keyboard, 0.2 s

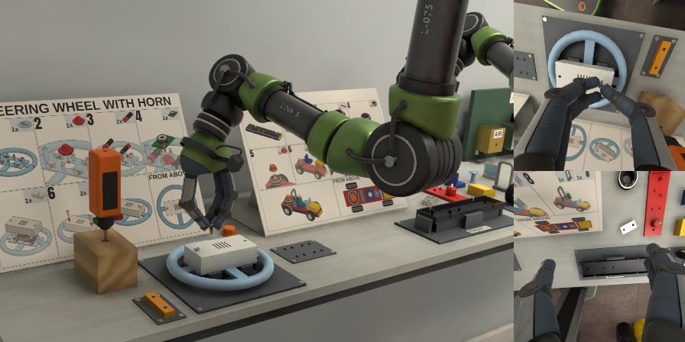R 406 331 1513, -9 99 12, 81 0 59, 126, tips 0 -75 146, 12 74 147, -12 74 147. L -53 414 1091, 10 99 1, -77 8 -63, 0, tips 0 10 145, 12 -8 146, -12 -3 145. Base. Camera 524, 2 28 96, 100 -7 0

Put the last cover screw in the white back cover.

L> d26 f7 w29 e6 l1
